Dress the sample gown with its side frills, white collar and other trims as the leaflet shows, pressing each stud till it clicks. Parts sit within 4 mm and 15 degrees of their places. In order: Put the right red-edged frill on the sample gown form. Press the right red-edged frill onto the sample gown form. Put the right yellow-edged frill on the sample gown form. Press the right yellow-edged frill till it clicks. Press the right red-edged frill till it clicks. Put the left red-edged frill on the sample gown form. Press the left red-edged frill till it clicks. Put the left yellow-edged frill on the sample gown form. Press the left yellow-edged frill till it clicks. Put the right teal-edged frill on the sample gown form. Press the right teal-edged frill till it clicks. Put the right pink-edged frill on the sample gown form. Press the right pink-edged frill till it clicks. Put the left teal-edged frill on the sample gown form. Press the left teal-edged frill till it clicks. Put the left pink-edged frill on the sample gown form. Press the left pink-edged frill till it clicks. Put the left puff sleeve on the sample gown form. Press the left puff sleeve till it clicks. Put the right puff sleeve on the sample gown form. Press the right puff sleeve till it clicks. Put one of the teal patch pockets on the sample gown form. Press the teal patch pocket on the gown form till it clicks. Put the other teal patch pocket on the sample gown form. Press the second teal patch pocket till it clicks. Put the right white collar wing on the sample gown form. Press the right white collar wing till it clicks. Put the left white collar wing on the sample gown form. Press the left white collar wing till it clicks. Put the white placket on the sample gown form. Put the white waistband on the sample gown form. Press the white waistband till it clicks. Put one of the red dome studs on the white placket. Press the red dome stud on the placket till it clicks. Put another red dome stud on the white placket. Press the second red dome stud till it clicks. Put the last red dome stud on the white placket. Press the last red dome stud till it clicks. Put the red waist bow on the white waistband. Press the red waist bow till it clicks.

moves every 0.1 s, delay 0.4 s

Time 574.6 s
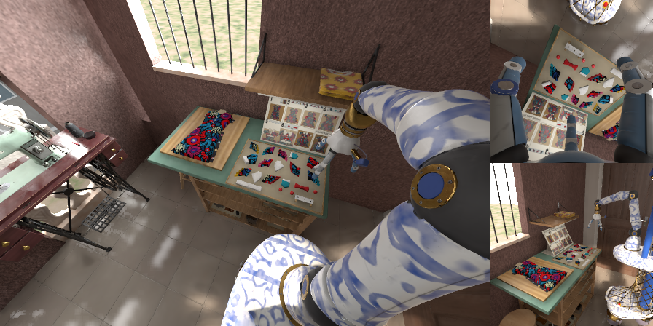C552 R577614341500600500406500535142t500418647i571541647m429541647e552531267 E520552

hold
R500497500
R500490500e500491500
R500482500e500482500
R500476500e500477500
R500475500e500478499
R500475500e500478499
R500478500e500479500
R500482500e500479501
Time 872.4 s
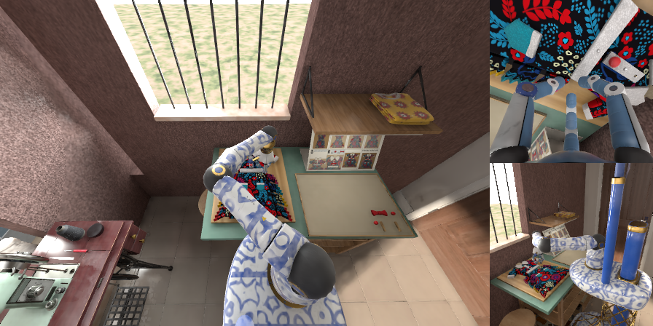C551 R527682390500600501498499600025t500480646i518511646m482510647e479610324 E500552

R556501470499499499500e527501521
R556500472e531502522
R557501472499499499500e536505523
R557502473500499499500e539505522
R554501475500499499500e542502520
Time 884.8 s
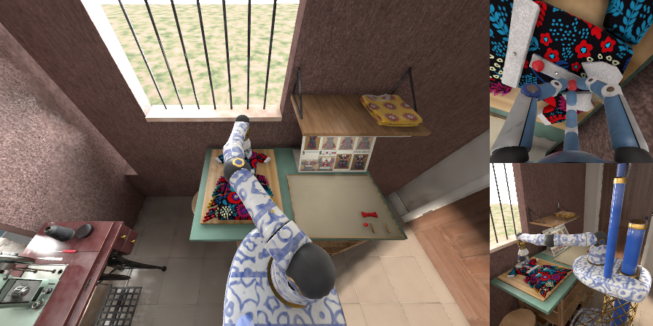C551 R499687416501600500500500600015t500485646i514510646m489507646e494615335 E500552

R500502500t500501499i498498499m501500499
R500503500t500501500i499499500m501500500
Rt500499500i501500500m499500500
R500499499t500499500i501501500m498501500
R500497499t500498500i502501500
R500494500
R499493501i501500500m498501501
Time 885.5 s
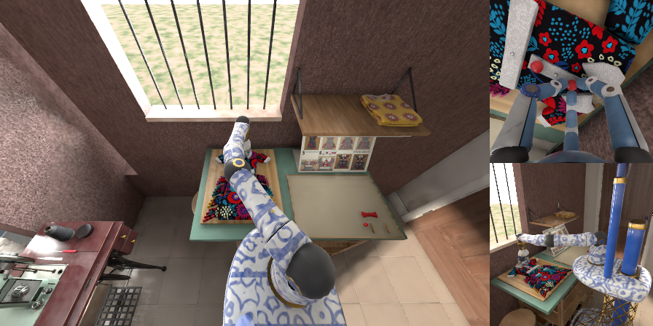C551 R499688416501600500500500600015t500484646i515509647m489507645e494616335 E500552

R499493501t500499500i500499500m497501501
Rm497501501
R500498500
Rm499501500
hold
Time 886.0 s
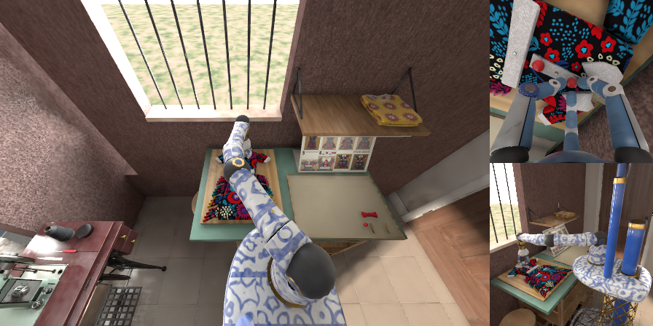C551 R498686416501600500500500600019t500482646i517510647m487508646e493615335 E500552

Rt500503500i497498500m502499500
Rt500505500i495497500m504498500
hold
Rt500505500i495497500m504498500
Rt500505500i495497500m504498500
Rt500505500i495497500m504498500
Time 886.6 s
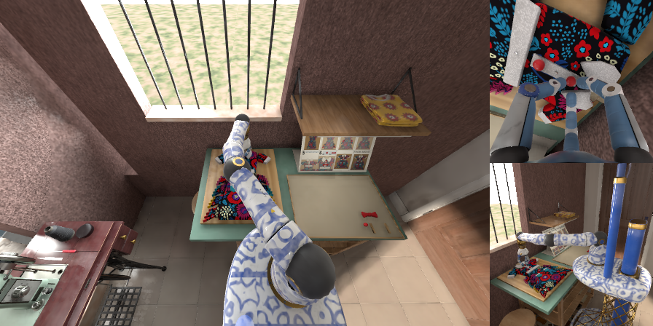C551 R498685416501600500500500600019t500483646i515509647m485509646e494614335 E500552

Rt500505500i495497499m504497500
Rt500505500i495497499m504497500
R500500500t500504500m504497500
R500503500t500502499i498498499m502499499
R500507500t500505498i494496497m506497497
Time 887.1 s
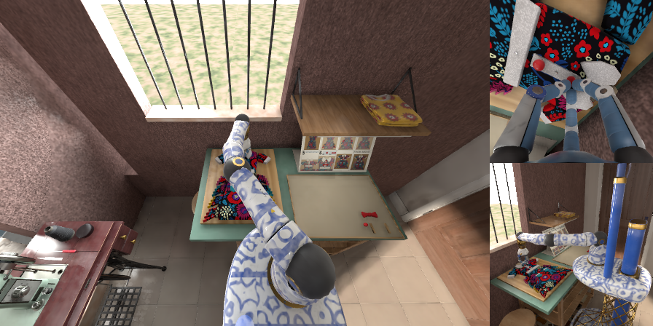C551 R498685416501600500500500600004t500491647i508505647m491506647e494614335 E500552

R500510500t500505497i493496496
R500513500t500508496i490494495m509495495e500510498
R501513500500500500500
hold
hold
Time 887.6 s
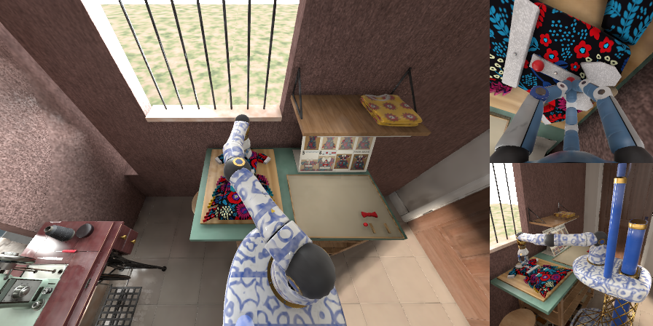C551 R498686416501600500499500600000t500493647i507504647m493504647e494615336 E500552

R500506500t500507497i491494495m507495496
R500499500500500500500t500502498i496496497m503498497
R501495499t500493500i505502499m495503499
R504493497t500487500i511505500m489506500
R512494489500499499500t500488500i511506500
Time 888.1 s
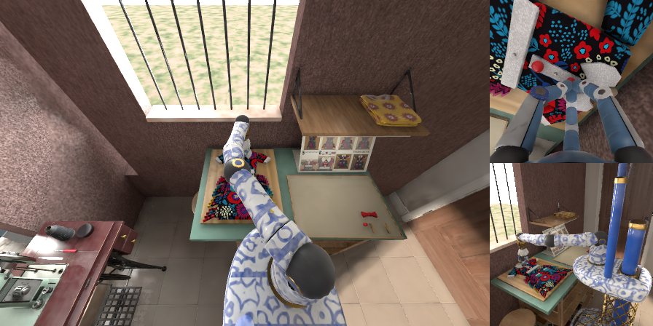C551 R498687417500600501499499600000t500493647i507505647m494504647e493616336 E500552

R521497479499498499500t500492500
R532499467499496499500e475494481
R540500460500495500500e476494481
R544502455500495499500e479493482
R545503453499495499500e485493486
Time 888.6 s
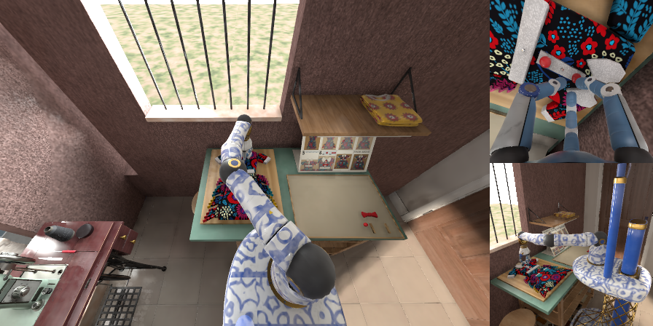C551 R501684413500600501498499600021t500481647i516509646m484509647e490613333 E500552

R546502454499495499500e490494490
R547503454499495499500e495498495
R547503456498494499500e500499500
R549503457498494499500e504498504
R550503460499494500500e509499509
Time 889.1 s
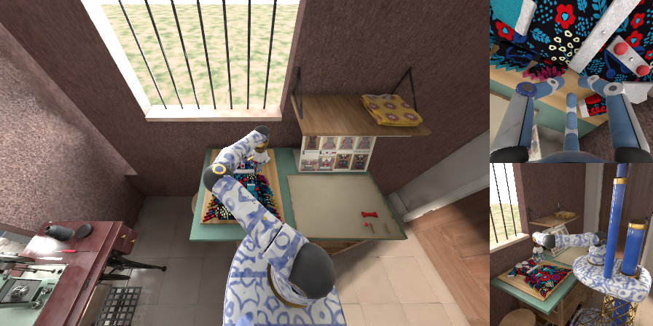C551 R522685391500600501490499599025t500479647i518510647m483510647e479609324 E500552

R552503461499494500500e516501515
R552504461499494499500e521501518
R553504461499495499500e524503520
R552503462499495500500e528505522
R553503464499494500500e534506524
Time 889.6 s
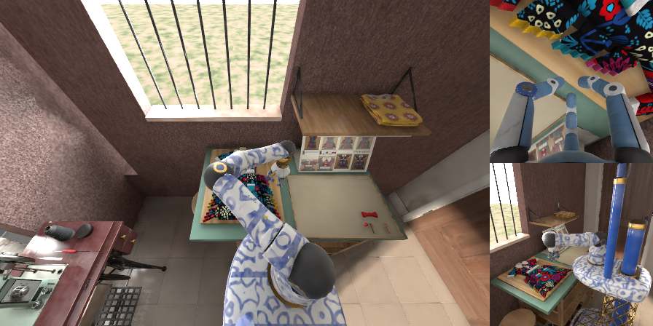C551 R547687369500600501479499598025t500479647i518510647m483510647e480607324 E500552

R555504465500494499500e542506525
R555504466500494499500e547508524
R555504468499494500500e550510522
R555504469499494500500e555511520
R556503470500495499500e558509515
